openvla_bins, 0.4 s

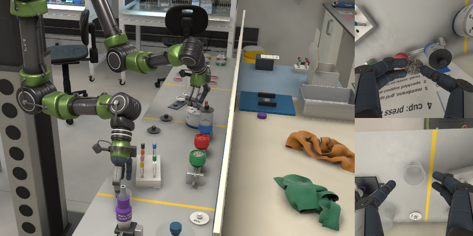R -168 199 1205, -3 90 43, 10 -43 90, 73, tips 0 -46 146, 12 45 147, -12 44 147. L 80 -49 1512, -3 90 44, 55 -35 76, 22, tips 0 20 129, 12 -19 130, -12 -20 131. Base. Camera 1622, 3 -90 -43

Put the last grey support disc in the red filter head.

128 128 128 128 128 128 149 128 128 128 128 128 128 128 128 128 135 173 110 128 150 139 15 128 128 128 128 128 128 128 128 128 128 128 128
